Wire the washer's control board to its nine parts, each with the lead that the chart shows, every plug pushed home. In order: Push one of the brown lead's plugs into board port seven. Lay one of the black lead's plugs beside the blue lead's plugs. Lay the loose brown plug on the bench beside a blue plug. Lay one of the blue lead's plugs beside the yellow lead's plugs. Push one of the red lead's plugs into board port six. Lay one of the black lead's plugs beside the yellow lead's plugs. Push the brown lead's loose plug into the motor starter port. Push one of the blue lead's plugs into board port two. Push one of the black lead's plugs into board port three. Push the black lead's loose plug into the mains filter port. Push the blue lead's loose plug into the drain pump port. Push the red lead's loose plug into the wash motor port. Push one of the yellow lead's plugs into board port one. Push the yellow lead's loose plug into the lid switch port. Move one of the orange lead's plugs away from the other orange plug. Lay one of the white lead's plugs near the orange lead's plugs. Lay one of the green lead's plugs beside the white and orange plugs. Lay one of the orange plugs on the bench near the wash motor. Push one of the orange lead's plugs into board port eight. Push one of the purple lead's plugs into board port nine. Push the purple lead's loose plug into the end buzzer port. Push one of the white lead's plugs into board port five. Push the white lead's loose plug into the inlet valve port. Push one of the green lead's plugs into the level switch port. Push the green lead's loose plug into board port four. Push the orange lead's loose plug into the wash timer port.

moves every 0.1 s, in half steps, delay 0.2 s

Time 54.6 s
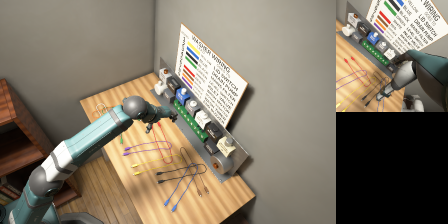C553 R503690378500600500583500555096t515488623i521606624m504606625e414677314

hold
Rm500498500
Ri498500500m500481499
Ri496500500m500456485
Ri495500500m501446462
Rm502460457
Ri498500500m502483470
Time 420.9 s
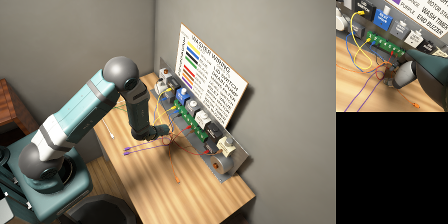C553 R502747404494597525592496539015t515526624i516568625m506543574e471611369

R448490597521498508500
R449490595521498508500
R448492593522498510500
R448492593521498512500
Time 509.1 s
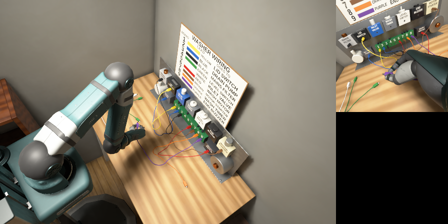C553 R476745412491554584598521497000t516537624i516558625m507545563e466628385

R573444453507540528500
R582460448507544528500
R587476446507546528500
R589484442507546528500
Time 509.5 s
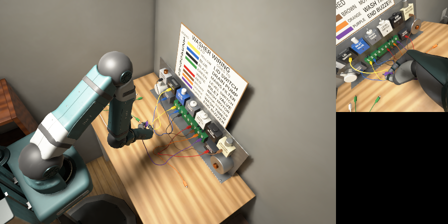C553 R489733405503550587589538475000t516537624i516558625m507545563e467613374

R590490441508546526500
R592490440509546524500
R592492440509544524500
R592494440508542521500
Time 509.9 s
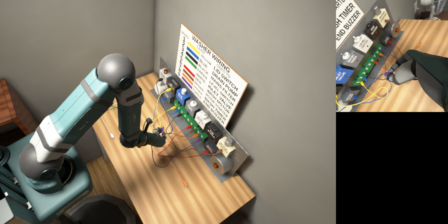C553 R510730392524546585564558450000t516537624i516558625m507545563e471603358

R592496440507540519500
R593500444508538517500
R592506459505530513500
R589512480505520509500
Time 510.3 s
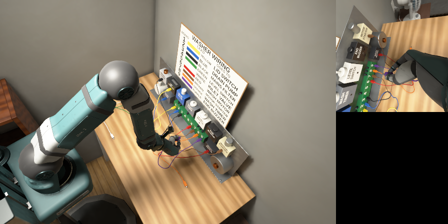C553 R527729382540546579541568440000t516537624i516558625m507545563e474601351

R582516503502512505500
R574518521
R562516527500500500500
R552512526
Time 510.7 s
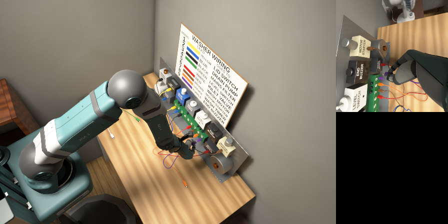C553 R547732381547547575528572437000t516537624i516558625m507545563e480607348

R538508522500498500500
R531504519
R526502515
R524500514
